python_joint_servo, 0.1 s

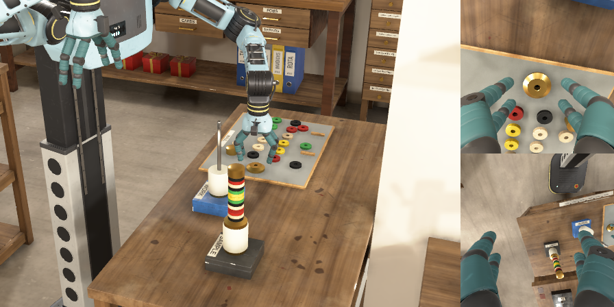R joints 171 81 -138 114 -67 115 123, 343 -379 452, 0 0 -100, 0 100 0, 112, tips 19 -66 131, 19 66 131, -19 66 131, -19 -66 131. L joints 56 32 -81 88 63 -78 77, 469 121 59, 0 -3 -100, -93 -37 1, 66, tips 18 41 131, 19 -41 131, -19 -41 131, -19 41 131. Torso joints 870. Base. Camera 1265 -1345 953, -45 76 -47, 85 52 1
right.servo_j([2.983, 1.422, -2.410, 1.996, -1.171, 2.011, 2.153])
right.gripper.move(0.112)
right.move_thumb(0.019, -0.066, 0.131)
right.move_index(0.019, 0.066, 0.131)
right.move_middle(-0.019, 0.066, 0.131)
right.move_ring(-0.019, -0.066, 0.131)
left.servo_j([0.986, 0.566, -1.409, 1.531, 1.101, -1.365, 1.350])
left.gripper.move(0.066)
left.move_thumb(0.018, 0.041, 0.131)
left.move_index(0.019, -0.041, 0.131)
left.move_middle(-0.019, -0.041, 0.131)
left.move_ring(-0.019, 0.041, 0.131)
torso.move(0.870)
base.move(0.000, 0.000, 0.000)

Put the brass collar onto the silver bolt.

right.servo_j([2.983, 1.423, -2.410, 1.996, -1.170, 2.012, 2.154])
left.servo_j([0.970, 0.548, -1.424, 1.493, 1.079, -1.353, 1.343])
